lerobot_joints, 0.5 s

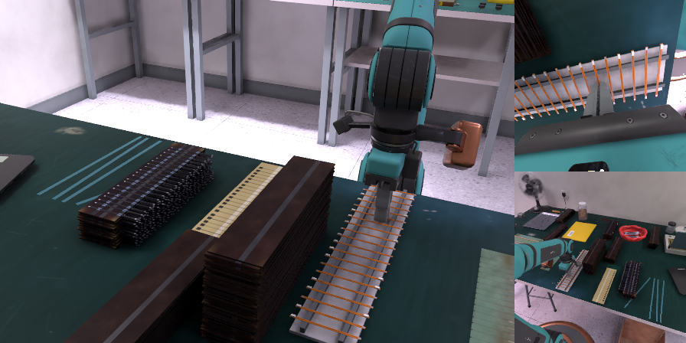R joints -4 -18 136 0 61 -83, 428 28 23, 0 0 -100, -100 5 0, 2. Camera 1165 100 470, -82 -33 -47, -37 93 1
{"j1.pos": -4.3, "j2.pos": -17.6, "j3.pos": 136.2, "j4.pos": 0.1, "j5.pos": 61.4, "j6.pos": -83.0, "grip.pos": 2}

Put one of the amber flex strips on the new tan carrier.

{"j1.pos": -2.4, "j2.pos": -19.6, "j3.pos": 134.9, "j4.pos": 0.1, "j5.pos": 64.8, "j6.pos": -84.8, "grip.pos": 0}
